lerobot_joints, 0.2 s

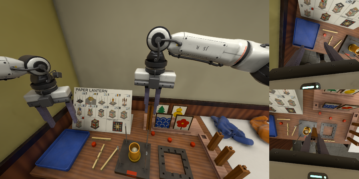R joints 114 40 -93 100 -69 99 -92, 435 -172 1101, 0 0 -100, -44 -90 0, 22. L joints 119 29 -123 78 -61 80 -140, 540 200 1026, 0 0 -100, 0 -100 0, 80. Torso joints 380. Base. Camera 157 -24 1374, 83 -23 -50, -27 -96 0
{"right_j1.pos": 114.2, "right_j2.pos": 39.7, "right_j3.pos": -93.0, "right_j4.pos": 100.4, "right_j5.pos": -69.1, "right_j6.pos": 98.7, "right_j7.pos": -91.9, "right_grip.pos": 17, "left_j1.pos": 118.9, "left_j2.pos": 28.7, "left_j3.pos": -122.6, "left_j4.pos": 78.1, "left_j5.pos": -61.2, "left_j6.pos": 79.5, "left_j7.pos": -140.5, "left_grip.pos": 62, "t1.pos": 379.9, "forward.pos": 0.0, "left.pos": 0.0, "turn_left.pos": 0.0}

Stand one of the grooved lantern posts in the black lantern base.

{"right_j1.pos": 112.1, "right_j2.pos": 40.4, "right_j3.pos": -93.8, "right_j4.pos": 102.2, "right_j5.pos": -71.1, "right_j6.pos": 96.7, "right_j7.pos": -91.3, "right_grip.pos": 12, "left_j1.pos": 118.9, "left_j2.pos": 28.6, "left_j3.pos": -122.6, "left_j4.pos": 78.0, "left_j5.pos": -61.2, "left_j6.pos": 79.6, "left_j7.pos": -140.5, "left_grip.pos": 62, "t1.pos": 379.8, "forward.pos": 0.0, "left.pos": 0.0, "turn_left.pos": 0.0}
